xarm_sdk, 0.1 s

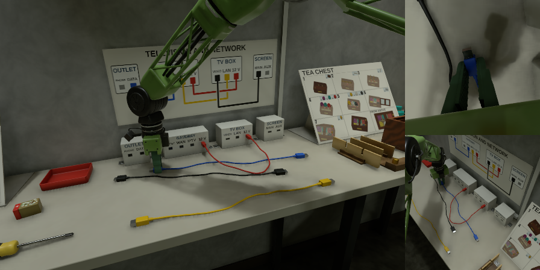R 1049 120 -1, 0 0 -100, 64 -77 0, 15. Base. Camera 549 554 361, 55 -76 -35, -82 -57 -6
arm.set_servo_cartesian([1049.1, 120.0, -1.3, 179.8, -0.1, 39.7])
arm.set_gripper_position(120)
base.move(0.0, 0.0, 0.0)

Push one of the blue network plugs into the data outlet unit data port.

arm.set_servo_cartesian([1049.1, 120.0, 4.7, 179.8, -0.1, 38.7])
arm.set_gripper_position(0)
